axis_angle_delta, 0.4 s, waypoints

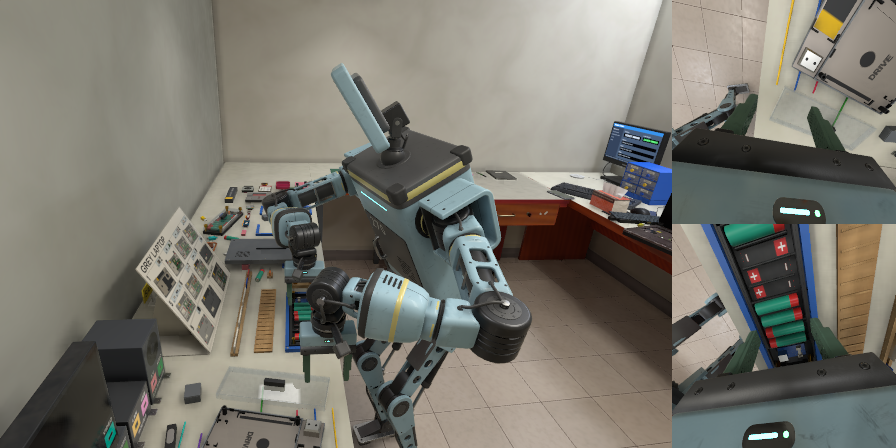R 383 28 856, 1 0 -100, 96 -29 1, 71. L 443 379 906, -1 1 -100, 96 -28 -1, 70. Base. Camera 689 991 1530, -35 -85 -39, -93 37 4

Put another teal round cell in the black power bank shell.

right position: -0.9 -9.9 3.1; rotation: -0.04 0.00 -1.00 14.4
left position: 0.0 0.0 0.0
base: 0.0 0.0 0.0
